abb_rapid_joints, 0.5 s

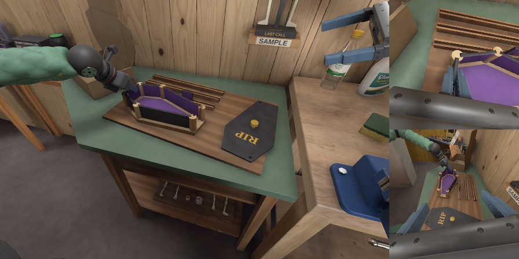R joints 62 64 -35 126 -61 56 -38, 614 -185 260, 20 90 -39, 96 -9 28, 110. L joints 120 77 -124 127 -112 49 40, 703 377 20, 61 -21 -76, -32 -95 0, 6. Torso joints 515. Camera 140 17 399, 71 15 -69, 20 -98 0
T_ROB_R: MoveAbsJ [61.6,64.1,-35.3,126.5,-61.2,55.8,-37.9], vmax, fine, tool0;
T_ROB_R: g_MoveTo 110.0;
T_ROB_L: MoveAbsJ [120.4,77.3,-123.6,127.3,-112.1,49.2,39.9], vmax, fine, tool0;
T_ROB_L: g_MoveTo 6.5;
Set_torso [514.9];

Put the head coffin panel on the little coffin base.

T_ROB_L: MoveAbsJ [119.8,77.2,-123.6,127.2,-112.5,48.8,40.1], vmax, fine, tool0;
T_ROB_L: g_MoveTo 23.5;
